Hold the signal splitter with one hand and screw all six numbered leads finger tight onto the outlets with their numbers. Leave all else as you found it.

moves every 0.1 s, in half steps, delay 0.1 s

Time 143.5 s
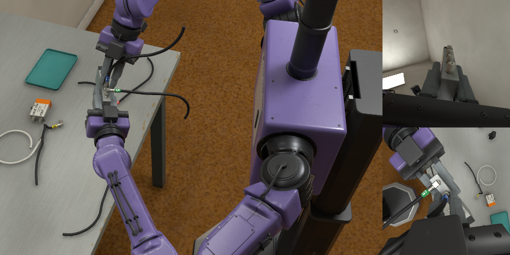C551 R457731467470589465405477522015e534663542 L453738469480500598405474481024e505733341

R496498496528394509500
R494498496526394507500e439552489
R494498496526394507500
R494498496528394507500
R496498494528394509500
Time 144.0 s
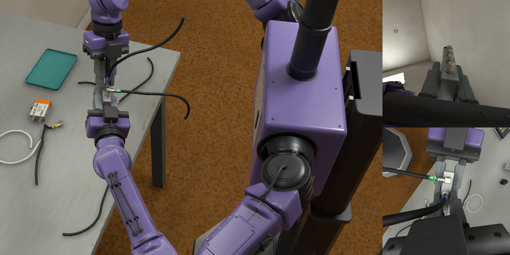C551 R455730466493595470422476442015e520675543 L453738469480500598405474481024e505733341

R498500492526398507500
R500500494518428505500
hold
hold
hold
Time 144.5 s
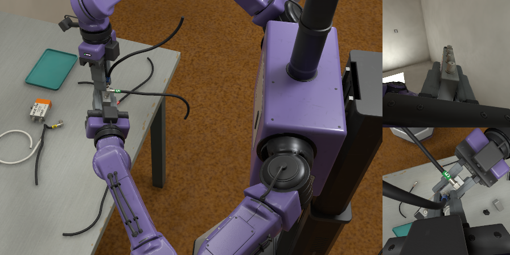C551 R455730465503599483467485407015e513680534 L453738468481500598405474481024e505733341

hold
hold
hold
R500500502
R498500504
